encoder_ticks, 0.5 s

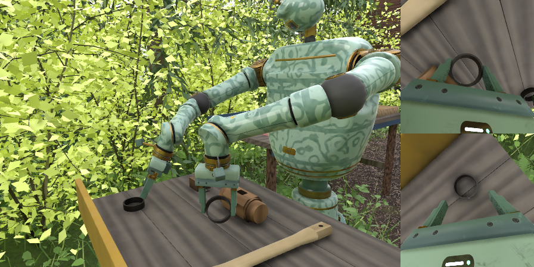R joints 74 18 -85 65 67 -84 103, 648 -163 864, 45 -19 -88, -40 -91 -1, 96. L joints 89 21 -104 76 111 -85 128, 536 114 876, 0 -1 -100, 73 -68 1, 70. Torso joints 345. Base. Camera 895 684 1234, -47 -86 -22, -87 49 -4
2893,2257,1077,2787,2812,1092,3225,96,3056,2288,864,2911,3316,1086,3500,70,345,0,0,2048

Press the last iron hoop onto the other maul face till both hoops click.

2889,2257,1065,2792,2758,1108,3247,96,3019,2435,906,2997,3409,1147,3529,59,345,0,0,2048
